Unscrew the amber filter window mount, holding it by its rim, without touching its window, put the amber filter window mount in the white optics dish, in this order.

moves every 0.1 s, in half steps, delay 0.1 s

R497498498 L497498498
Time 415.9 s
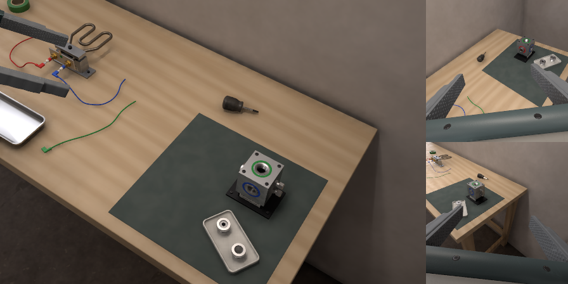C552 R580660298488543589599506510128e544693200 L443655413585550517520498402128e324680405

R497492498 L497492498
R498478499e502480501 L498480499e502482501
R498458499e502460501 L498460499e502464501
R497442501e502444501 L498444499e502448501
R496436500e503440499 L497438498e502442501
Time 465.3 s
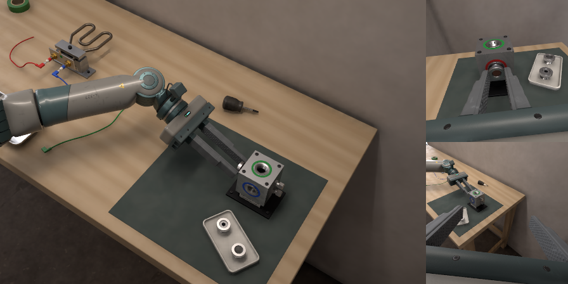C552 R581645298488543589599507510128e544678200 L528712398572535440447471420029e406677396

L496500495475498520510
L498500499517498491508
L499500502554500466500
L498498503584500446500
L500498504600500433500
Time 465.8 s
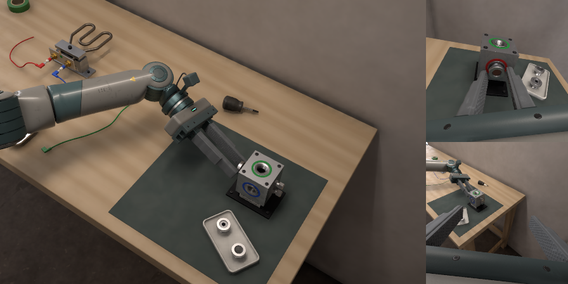C552 R580645298488543589599506510128e544678200 L528713398575537445446486417037e401678397

L501494503609500426500
L500492504612500425500
L501492503609500426500
L499492502601500431500e463600431
L499494502578500448500e485586429
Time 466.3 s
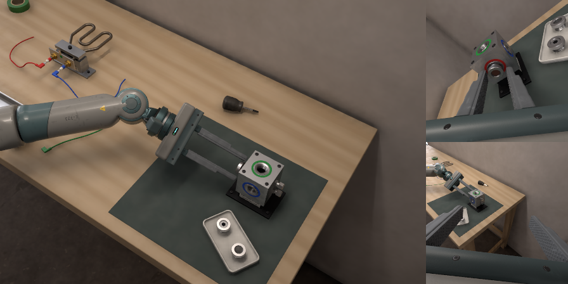C552 R580645298488543589599507510128e544678200 L528712398593525472463575445037e385695391

L497496501549498466500
L499496502524498482500
hold
hold
L497498498500500500500
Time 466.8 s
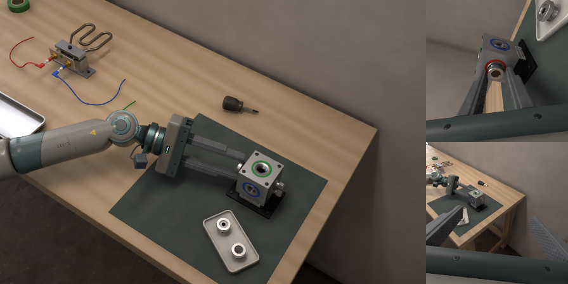C552 R580645298488543589599507510128e545678200 L529712399596516478477590463037e384703384

L497498498
hold
L497496501495500504463
L497498498468500521500e504460537
L495502497438500540500
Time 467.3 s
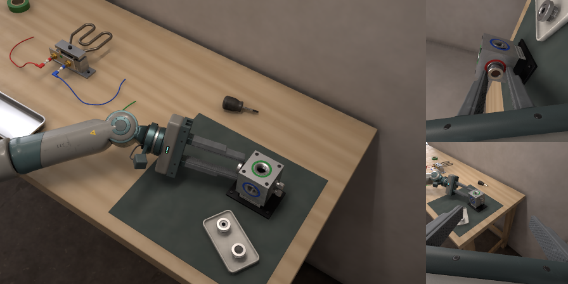C552 R580645298488543589599506510128e545678200 L529711399596518477474587459029e384702386

L493502496414502557500
L494502494401502565500
L494502494393500570500
L492502493391500574500
L492500493398500571500
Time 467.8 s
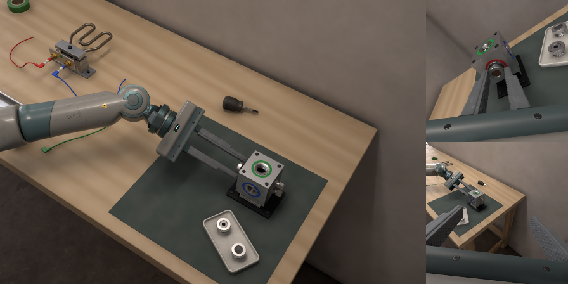C552 R581645298488543589599507510128e544678200 L528712398582536455446518417029e394684396

L494498494405500566500
L494498494424500553500
L496498495447500537510
L497498498487500511508
L498498499529500482500
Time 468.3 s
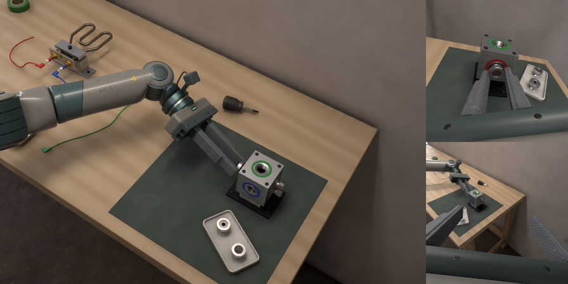C552 R581645298488543589599507510128e544678200 L527712397569533436451457425038e410675394

L499498502565500459500
L498500503591498441500
L500496504604498430500
L500494504612500425500
L501492503612500425500
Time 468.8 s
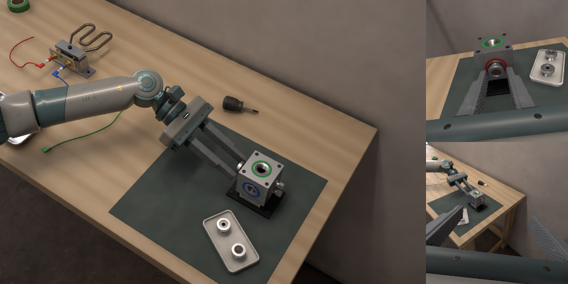C552 R580645298488543589599506510128e544678200 L528713398584536459448531420037e391686396

L501490503605500429500e451592444
L499492502594500436500e475604419
L498494503568500454500e494584425
L497498501533500478463e501540462
L498498499482500511500e501468531
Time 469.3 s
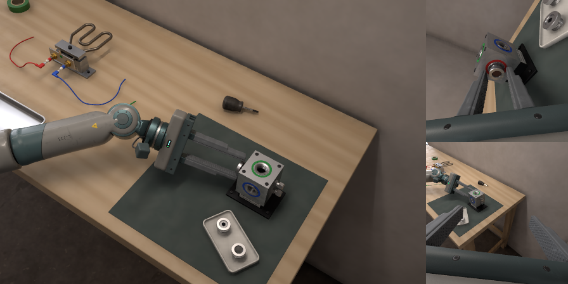C552 R580645298488543589599507510128e545678200 L528712399595519476472586458037e384703384

L497500498441500538500
L496502495413500556500
L494504494400498567500
L494502494392498572500
L494502494389500573500
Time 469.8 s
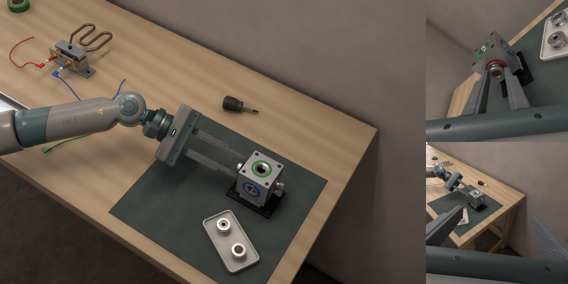C552 R581645298488543589599507510128e544678200 L528712398585535460449534421029e391686396

L494500494396500570500
L494500494406500564500
L494498494430498550500
L496498495456498533510
L498500496497498505508
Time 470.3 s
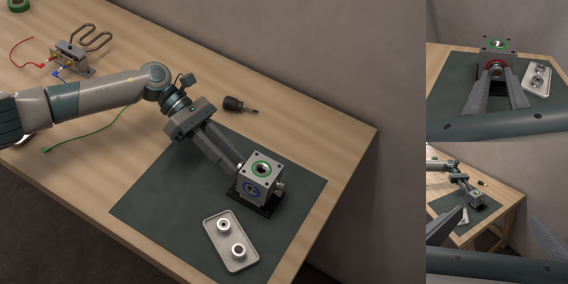C552 R581645298488543589599507510128e545678200 L527712398570534437449461423030e409675395

L498500499535500479500
L498500503570500455500
L500498504593500438500
L500496504605500429500
L501494503612500425500
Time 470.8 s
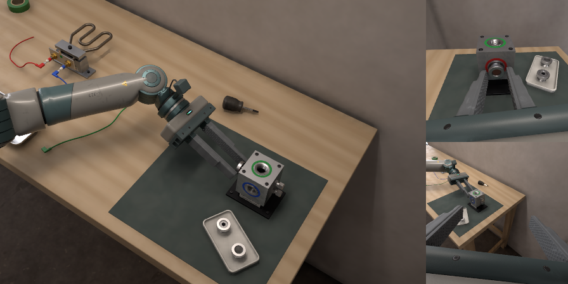C552 R580645298488543589599506510128e544678200 L528713398581537454446515417037e394683397

L500492504609500426500
L501490503605500429500
L499492502589500440500e475590431
L499496502564498456500
L497498501523498483463e498526476
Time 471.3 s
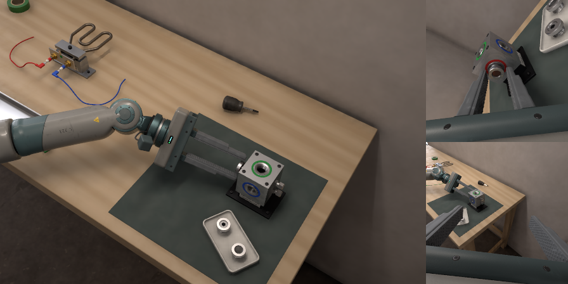C552 R580645298488543589599507510128e545678200 L528712399595520476471586457037e384701387

L498498499475500516500
L495502497434500543500
L495502497408500560500
L493502496396500570500
L494502494392500572500
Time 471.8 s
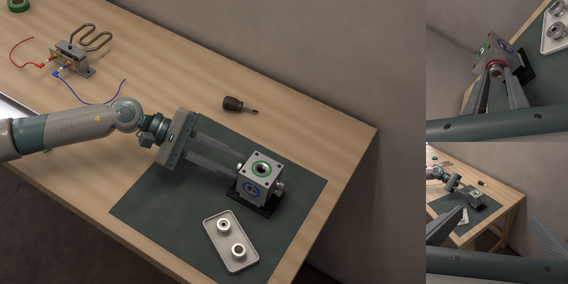C552 R580645298488543589599506510128e544678200 L528712398588532464452548427029e388690395

L494502494392500572500
L494500494399500569500
L494498494410500561500
L494498494434500547500
L495498497463498529510
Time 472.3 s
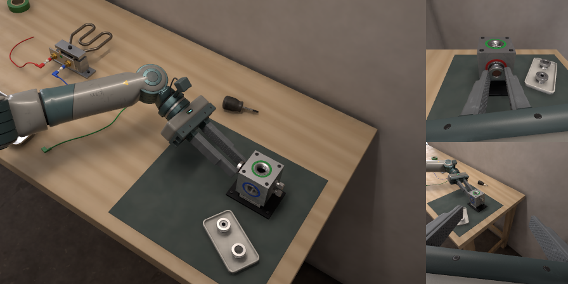C552 R581645298488543589599507510128e544678200 L527712398572534439448469421029e408676395

L497500498505498499508
L497500501544500472500
L499500502577500450500
L500496504596500437500
L501496503607500430500
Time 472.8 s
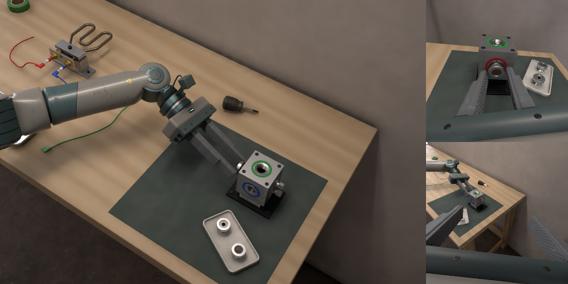C552 R580645298488543589599506510128e544678200 L528713398578538449446499416037e398681397

L500492504612500425500
L501492503609500426500
L501492503602500429500e460602429
L499492502584500442500e484596419
L497496501560498460463e497572432
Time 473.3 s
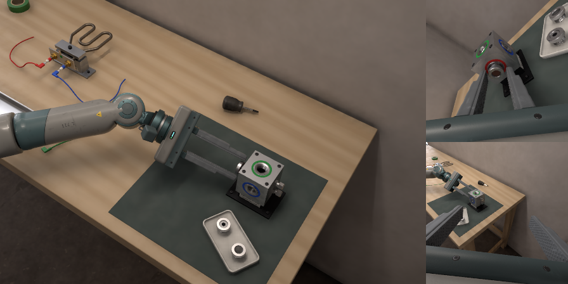C552 R580645298488543589599507510128e544678200 L528712399594522474468581451037e384700387

L497496501514498492500e498508492
L498500499464500523500e502446549
L497502498427500548500
L495504497405500561500
L493504496396500570500
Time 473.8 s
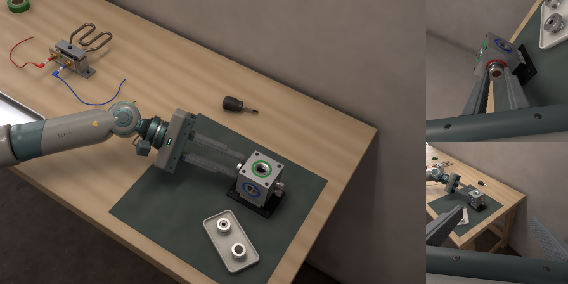C552 R580645299488543589599506510128e544678200 L528712399592527471460569439029e386692394

L494502494389500573500
L494502494392498572500
L494500494400498570500
L494500494415500560500
L496498495438500545500
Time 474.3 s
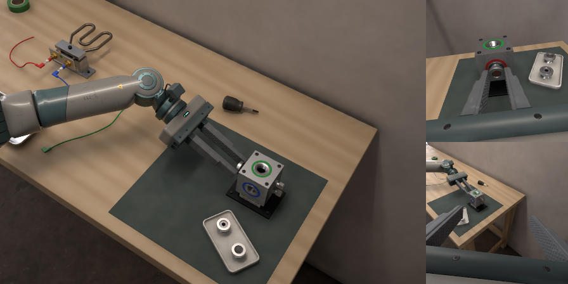C552 R581645298488543589599507510128e544678200 L527712398572535441447473419029e405677396

L495500497468500523510
L497500498512500495508
L497500501550500469500
L499498502581500447500
L498498503598500434500
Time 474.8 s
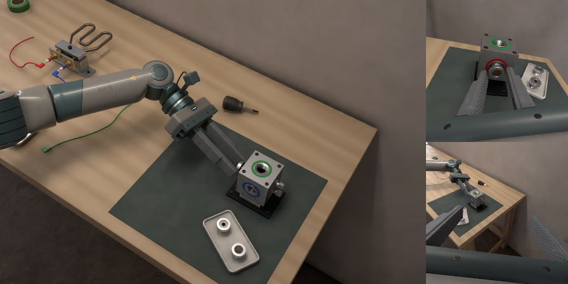C552 R580645298488543589599507510128e544678200 L527713398573537442447476419037e401678397

L501494503609500426500
L500494504612500425500
L501492503608500428500
L501492503601500431500e462598433
L499492502579500446500e484588427
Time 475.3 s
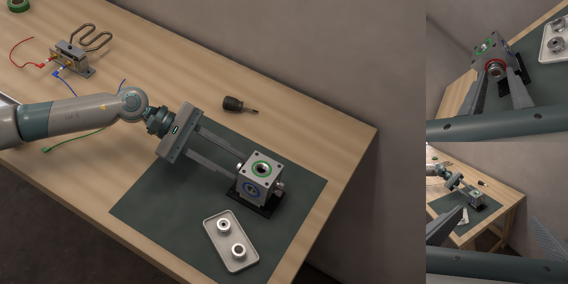C552 R580645298488543589599507510128e544678200 L528712399591528470459567438037e385695392

L497496501553498463500
L498496503527498481500
L497498501
L497496501502500497500
hold
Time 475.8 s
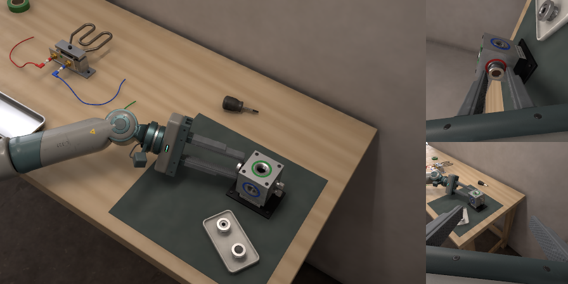C552 R580645298488543589599507510128e544678200 L528711399596517478476590463037e384703384

hold
L498500496470500520463e504462537
L496502495438500540500
L495502497412500558500
L493504496400500567500
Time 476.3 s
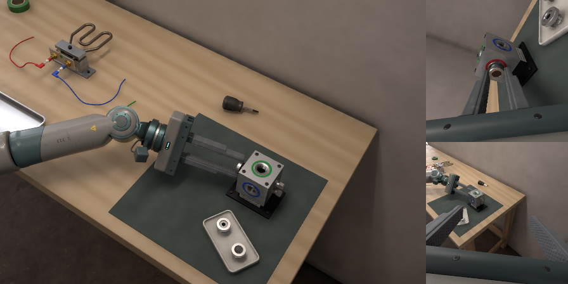C552 R580645298488543589599506510128e544678200 L528712399593524473465576445029e385695391

L494504494393500570500
L492502493391500574500
L492500493395500571500
L492500493402500566500
L494498494424500553500
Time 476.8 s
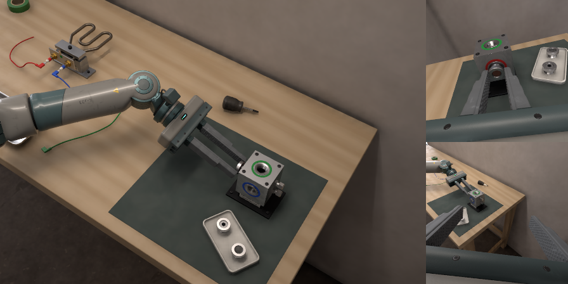C552 R581645298488543589599507510128e544678200 L527712398574536443446481418029e402679396

L494498494449500537510
L495500497487500511508
L497500498528500484500
L499500502566500457500
L500498504591500441500
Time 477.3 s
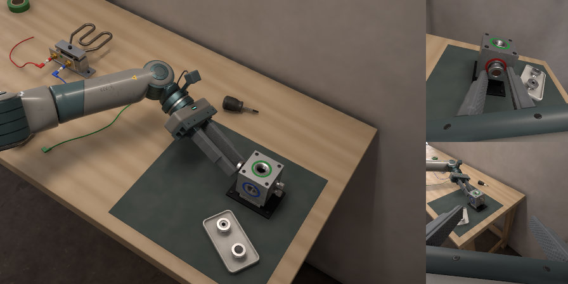C552 R580645298488543589599507510128e544678200 L527712398571535439448468421037e404678396

L500496504604500430500
L500494504610500425500
L501492503609500426500
L501492503604500430500
L501492503593498438500e470588435
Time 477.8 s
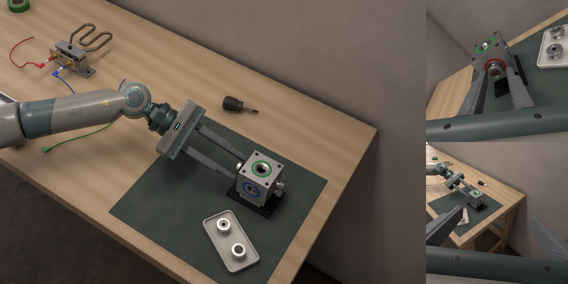C552 R580645298488543589599507510128e544678200 L528712399589531467455558432037e385693393

L499496502568498454500
L497496501535500474463
L498496499487500506500e504482516
L496502495445500536500
L496502495415500555500
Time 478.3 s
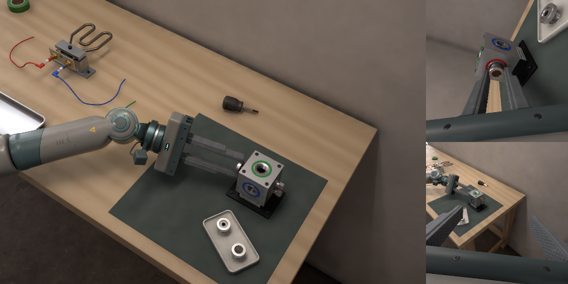C552 R580645298488543589599507510128e545678200 L528711399595521476470583453029e384698390

L494504494400500567500
L494502494393500570500
L492502493389500573500
L492500493396500570500
L494500494405500566500
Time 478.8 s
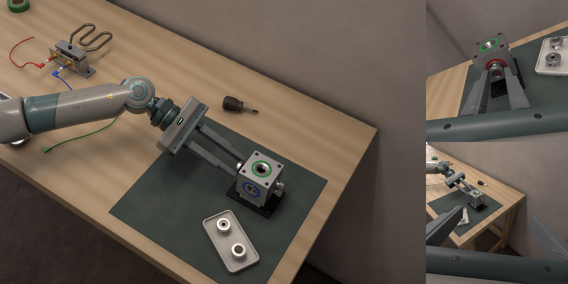C552 R581645298488543589599507510128e544678200 L527712398577536448445497416029e398681397

L494498494427500551500
L496498495451500534510
L498500496492500507508
L498500499531498481500
L499500502569498456500
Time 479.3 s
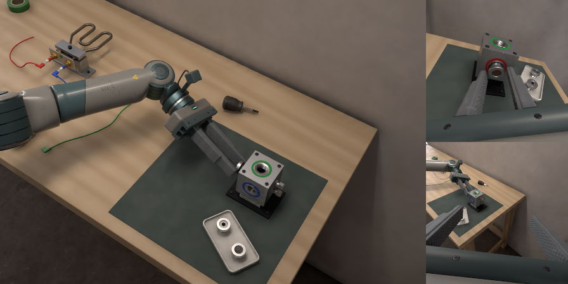C552 R581645298488543589599507510128e544678200 L527712398570534437450460423037e407676395

L497498505592498440500
L500496504604500430500
L500494504611500427500
L501492503611500427500
L501490503605500429500e454596439
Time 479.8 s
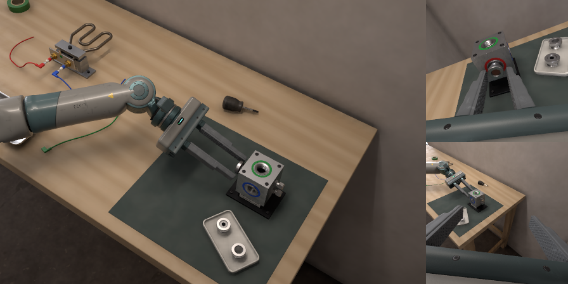C552 R580645298488543589599507510128e544678200 L528712399588533466453551428037e387689395

L499492502591500437500e479604416
L498496503567500455500e495582424
L497498501530498480463e499532469
L498498499479500513500e500462537
L496502495438500540500
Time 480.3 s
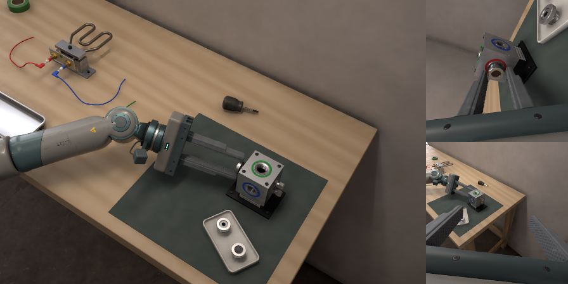C552 R580645298488543589599507510128e545678200 L528711399596519477473587459029e383701386

L496502495409500559500
L494502494397500568500
L494502494392500572500
L494502494392500572500
L494500494399500569500
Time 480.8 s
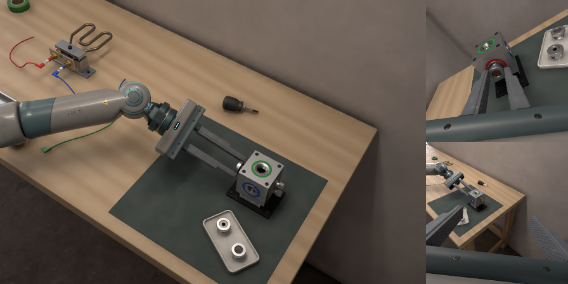C552 R581645298488543589599507510128e545678200 L527712398582536456447522418029e394683397

L494498494409500563500
L494498494431500548500
L496498495457498531510
L498500496499498502508
L498498499539500476500
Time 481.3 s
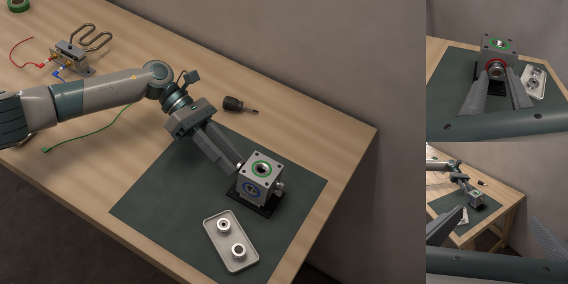C552 R581645298488543589599507510128e545678200 L527712398569533436451457424039e409675395

L498500503573500452500
L500498504596500437500
L500496504607500430500
L500492504612500425500
L500492504609500426500
